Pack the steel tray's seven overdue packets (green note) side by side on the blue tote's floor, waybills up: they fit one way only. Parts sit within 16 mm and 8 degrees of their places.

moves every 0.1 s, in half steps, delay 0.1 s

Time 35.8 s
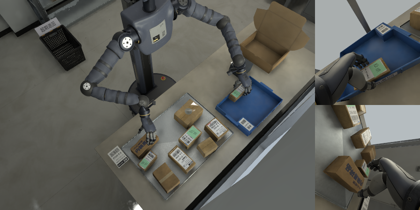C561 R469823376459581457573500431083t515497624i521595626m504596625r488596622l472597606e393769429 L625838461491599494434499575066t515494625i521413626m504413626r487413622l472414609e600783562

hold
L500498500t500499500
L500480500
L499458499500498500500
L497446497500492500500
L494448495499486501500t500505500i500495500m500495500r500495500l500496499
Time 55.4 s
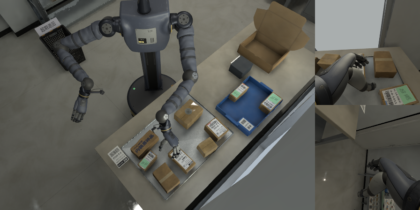C561 R359823418441580495509501400083t515497624i521595626m504596625r488596622l472597606e338770506 L495823350468583454418500557066t515494624i521413625m504413625r488412622l473412609e537786455

B500500455
B500500472
R506498498
R506500495 L508500499
hold
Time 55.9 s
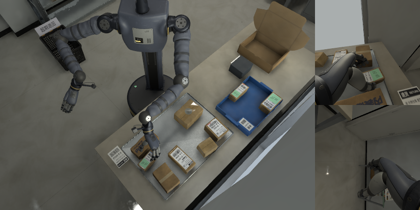C561 R345823433441581502497500400083t515497624i521595626m504596625r488596622l472597606e334769525 L472823349464583458425500566066t515494624i521413625m504413625r488412622l473412609e523786447

L500500500
hold
hold
hold
L500516496
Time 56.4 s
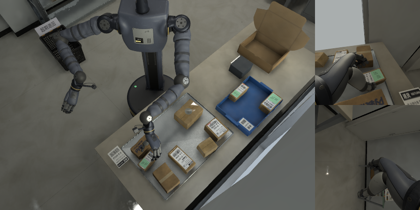C561 R346823432441581502497500400083t515497624i521595626m504596625r488596622l472597606e334770524 L473823349464583458425500566066t515494624i521413625m504413625r488412622l473412609e524786447

L497532490498498500500
L493548489
L493554489500498500500
L493552491
L495544492
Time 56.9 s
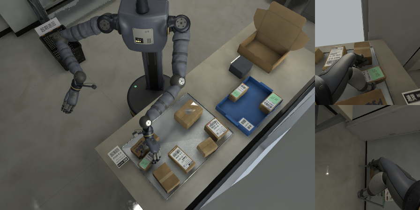C561 R346823432441581502497500400083t515497624i521595626m504596625r488596622l472597606e334770524 L472833346464583457424500565066t515494624i521413625m504413625r488412622l473412609e519787448

L498532496
L498518498
L498510500
L498502500t499501500
hold
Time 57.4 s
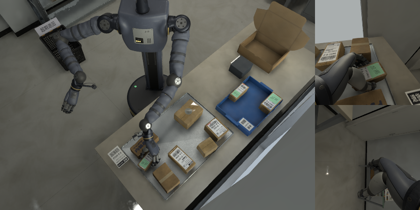C561 R346823432441581502497500400083t515497624i521595626m504596625r488596622l472597606e334770524 L471839345464583457424500565066t516493624i521413625m504413625r488412622l473412609e513787449

Lt499495500i500504500m500504500r500504500l500502500
L500502500t500487500i500512500m500512500r500512500l500510500
L500502498m500512500
Lt500499500i500512500m500512500r500512500l500495498
Lt500494500i500501500m500499500r500501500l500495499
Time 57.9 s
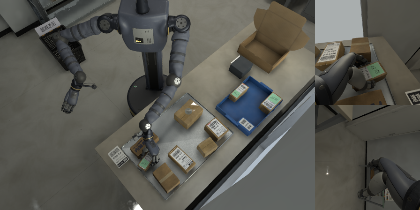C561 R346823432441581502497500400083t515497624i521595626m504596625r488596622l472597606e334770524 L471840345464583457424500565053t515489625i521420626m504421626r488422622l473421610e512787449

Lt500482498i500504499m500500499r500501499l500498500
Lt501470495i500507498m500500498r500497500l500501500
Lt501472494i500512498m500505498r500503499l500501500
Lt501473494i500516497m500509498r500504499
Lt501475495i500517498m500511499
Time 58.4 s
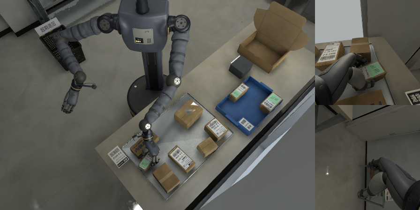C561 R346823432441581502497500400083t515497624i521595626m504596625r488596622l472597606e334770524 L471840345464583457424500565051t516485624i521419625m504420625r487421622l473417609e512787449

L500498500
L500486500t501474495m501509499
L500470500
L502448502
L504430502
L514422503500496500500e535482487
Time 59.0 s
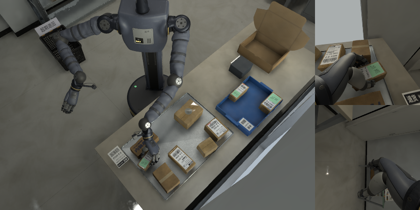C561 R346823432441581502497500400083t515497624i521595626m504596625r488596622l472597606e334770524 L471834345464583457424500565050t515486624i521420625m504421626r487422621l473417609e515786448

L529424505500490500500e537482487
L553444507500482500500e542492494
L573462509500474502500e544500498
L587480512500470502500e547506504
L596490513500466500500e545508506
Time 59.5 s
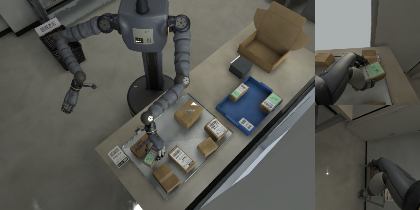C561 R346823432441581502497500400083t515497624i521595626m504596625r488596622l472597606e334770524 L484816347471583452414500552050t515486624i521420625m504421626r487422621l473417609e528784446

L600496515500464500500e543508506
L598496515500466500500e541506506
L594492514500468500500e536500503
L587490512500468500500
L573492509500474500500
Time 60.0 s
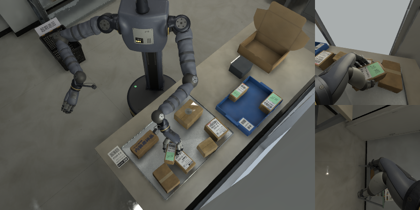C561 R346823432441581502497500400083t515497624i521595626m504596625r488596622l472597606e334770524 L508815350486582445403500525050t515486624i521420625m504421626r487422621l473417609e538785448

L553494507500480500500
L528496503
hold
hold
hold
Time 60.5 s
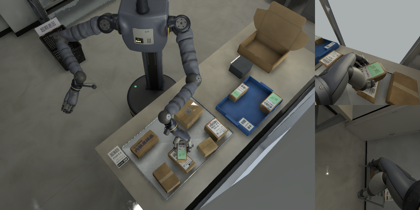C561 R346823432441581502497500400083t515497624i521595626m504596625r488596622l472597606e334770524 L521814351494582444401500511050t515486624i521420625m504421626r487422621l473417609e542785448

B500500503
B500500510
B500500521
L504500502 B500500532
R504498498 B500500543
B500500552
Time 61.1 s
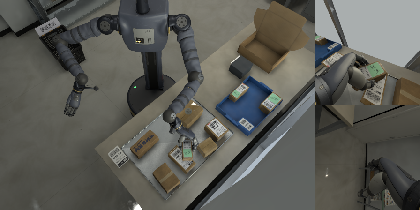C561 R352823425441581498503500400083t515497624i521595626m504596625r488596622l472597606e336770517 L531814354497582443400500505050t515486624i521420625m504421626r487422621l473417609e547785452

L504500502500498500500 B500500560
R502500500 B500500566
B500500571
B500500576
B500500578
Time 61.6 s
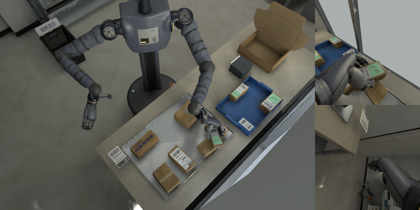C561 R383823401443581485526500403083t515497624i521595626m504596625r488596622l472597606e346770486 L574814374511582444402500481050t515486624i521420625m504421626r487422621l473417609e566786472

B500500579
Lt500473494m500509497r501503500 B500500579
B500500577
B500500573
B500500567
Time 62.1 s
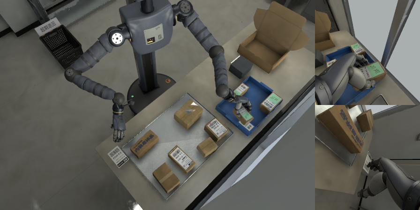C561 R429823381450581469553500415083t515497624i521595626m504596625r488596622l472597606e368770451 L619814411526582450412500453050t515486624i521420625m504421625r488421622l473417609e583786503

B500500560
B500500552
L498498499 B500500544
R497500500 B500500534
L498498499 B500500523
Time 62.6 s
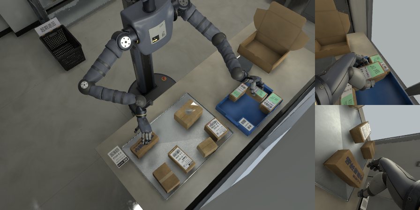C561 R465823376457581459570501429083t515497624i521595626m504596625r488596622l472597606e391770431 L645814446536582457424500435050t515486624i521420625m504421625r488421622l473417609e589786528

R497500500 L497498497 B500500512
R496500499 L496498496
hold
hold
Lt502473494i499515497m500509498
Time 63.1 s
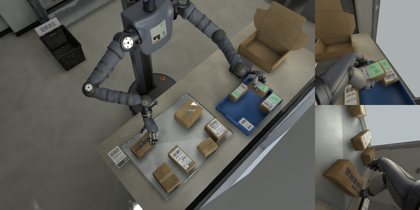C561 R472823375459581457573500432083t515497624i521595626m504596625r488596622l472597606e396770428 L648814454539582458427500432050t515486624i521420625m504421625r488421622l473417609e589785533

hold
hold
R499500501
hold
L500498500500502500500
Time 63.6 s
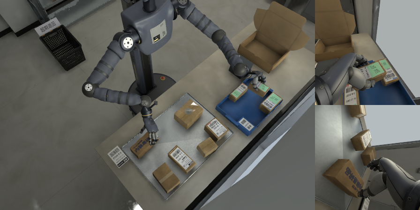C561 R472823375459581457573500432083t515497624i521595626m504596625r488596622l472597606e395770428 L648814453539582459427500432050t515486624i521420625m504421625r488421622l473417609e589785533

hold
R496504502500502500500t500492499i500508499m500509500r500508500l500507496 L500508497499502501500
R490514502500504500500 L500524492499510504500
R487522502500504500500i500507499r500507500l500506497 L498536490499514504500
R486522503501504499500 L500540492499512501500
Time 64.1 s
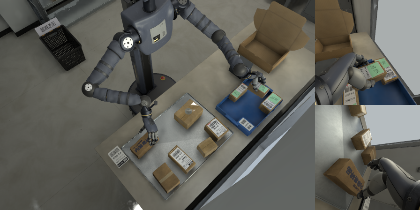C561 R471825376459581458572500431096t515491624i521602625m504603625r488602622l473600605e395770428 L648816452536583457424499435050t515486624i521420625m504421625r488421622l473417609e589786533

R489518503501504499500 L500542494
L499544499500502500500
L500544500
L500546500
L499544501
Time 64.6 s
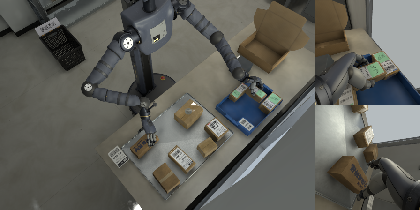C561 R469828376458581459571500429096t515489623i521605625m504604625r488605622l472604603e394770429 L648829451532583454421498439050t515486624i521420625m504421625r488421622l473417609e586791534

L499542501
L499536501
L500524500
L499512499
hold
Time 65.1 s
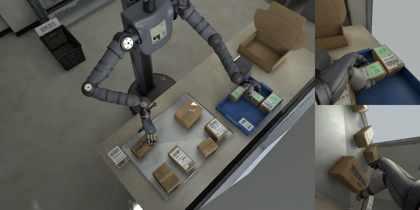C561 R469828376458581459571500429096t515489623i521605625m504604625r488605622l472604603e394770429 L648838451533583454421498439050t515486624i521420625m504421625r488421622l473417609e584793533

L500500500t501486498i500508499m500504499r500502500
L501500501t501500500i500501500m500501500r500501500
Lt500501500i500498500m500498500r500498500l500498500
Lt500502500i500497500m500497500r500497500l500497500
Lt500502500i500496500m500496500r500495500l500496500
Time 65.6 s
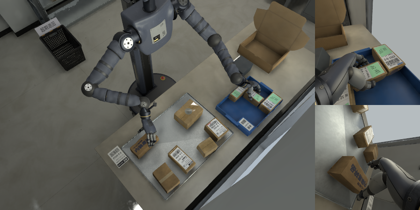C561 R469828376458581459571500429096t515489623i521605625m504604625r488605622l472604603e394770429 L648839451533583454421498439056t515489624i521418625m504419625r488420622l473415609e584794532

Lt500508500i500493500m500493500r500492500l500496500
Li500493500m500493500r500492500l500497499
Lt500505500i500496500l500498499
Lt500501500m500498500l500498499
hold
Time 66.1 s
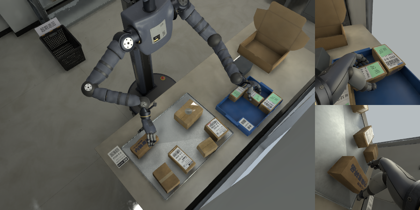C561 R469828376458581459571500429096t515489623i521605625m504604625r488605622l472604603e394770429 L648839451533583454421498439070t515496624i521411625m504411625r488411622l473410608e584794533

L500488500e509492505
L497468500
L493446502497504503500
L482434505494508506500
L469434506489512509500t500508500i500492500m500492500r500492500l499493497
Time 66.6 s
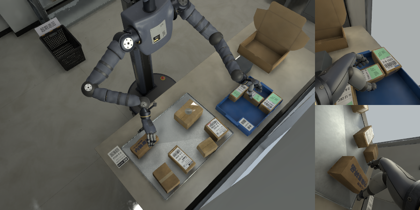C561 R469828376458581459571500429096t515489623i521605625m504604625r488605622l472604603e394770429 L646829451530582452419495442070t515496624i521411625m504411625r488411622l473409608e587792536

L454440508485516513500t500515499i500487500m500484500r500487500l499488495
L444446510482520513500i500489500m500486500e517506558
L439450512481524515500r500492499l500494497
L437452512478526518500i500497500
L435454510478526518500
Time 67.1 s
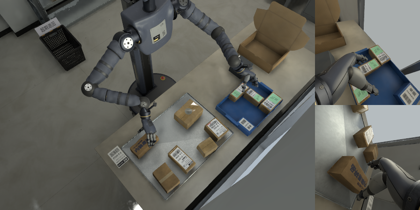C561 R469828376458581459571500429096t515489623i521605625m504604625r488605622l472604603e394770429 L632815453511576437412478458096t515511623i521398625m504395625r488397622l472397603e591793548

L435454507478524518500r500499500
L437454509478524518500
L435454510479526516500
L435454510481526517500e504502537
L437454509479524519500e504500534
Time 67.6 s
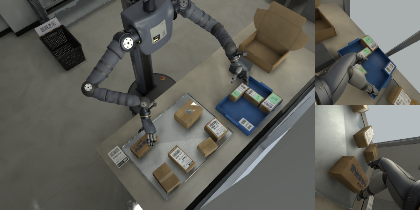C561 R469828376458581459571500429096t515489623i521605625m504604625r488605622l472604603e394770429 L613802455484562423410458485096t515511623i521397625m504395625r488395621l472398604e591796560

L436454506478524518500
L436454506478524518500
L435456507479526516500
L437456509479526516500
L435456507478524518500
